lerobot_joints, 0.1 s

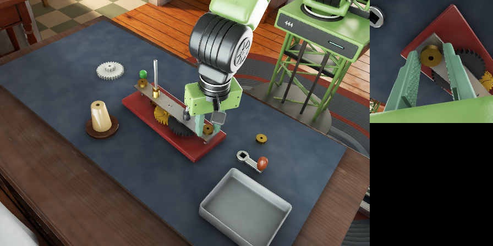R joints -9 44 94 0 42 126, 906 131 71, 0 0 -100, 89 -46 0, 33. Torso joints 583. Camera 1302 413 606, -51 -46 -73, -71 71 5
{"j1.pos": -8.7, "j2.pos": 44.3, "j3.pos": 93.9, "j4.pos": 0.2, "j5.pos": 42.1, "j6.pos": 126.3, "grip.pos": 32, "t1.pos": 582.5}

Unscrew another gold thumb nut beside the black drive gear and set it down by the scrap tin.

{"j1.pos": -8.7, "j2.pos": 44.3, "j3.pos": 93.9, "j4.pos": 0.3, "j5.pos": 42.1, "j6.pos": 134.0, "grip.pos": 0, "t1.pos": 582.5}
